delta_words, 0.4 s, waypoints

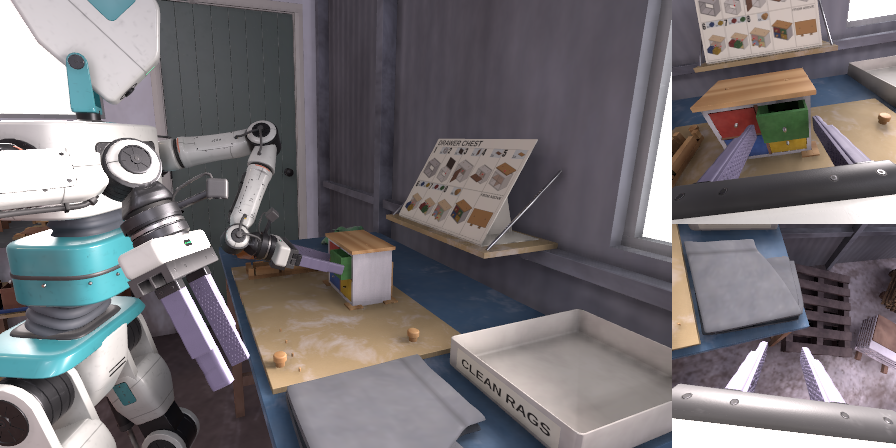R -130 265 414, 44 88 -16, -5 -15 -99, 55. L -13 324 968, 88 34 33, 35 0 -94, 94. Base. Camera 448, 0 22 98, 100 0 0

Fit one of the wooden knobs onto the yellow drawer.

R right 0 L left 10 near 4 tipaway 0
